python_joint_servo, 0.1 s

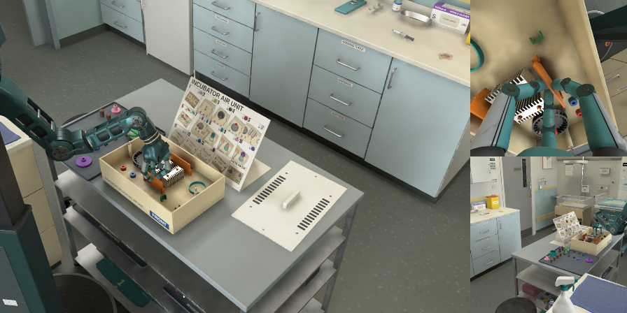R joints 69 22 90 -19 -82 -155, 210 -436 102, -5 9 -99, 14 99 8, 10, tips 0 -14 152, 13 7 152, -9 5 151. Torso joints 802. Base. Camera -1070 -787 1308, 76 4 -65, 9 -100 4
arm.servo_j([1.197, 0.383, 1.571, -0.334, -1.431, -2.697])
arm.gripper.move(0.010)
arm.move_thumb(0.000, -0.014, 0.152)
arm.move_index(0.013, 0.007, 0.152)
arm.move_middle(-0.009, 0.005, 0.151)
torso.move(0.802)
base.move(0.000, 0.000, 0.000)

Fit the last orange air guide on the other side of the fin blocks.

arm.servo_j([1.197, 0.383, 1.573, -0.334, -1.434, -2.698])
arm.gripper.move(0.046)
arm.move_thumb(0.000, -0.031, 0.153)
arm.move_index(0.028, 0.016, 0.153)
arm.move_middle(-0.028, 0.016, 0.152)
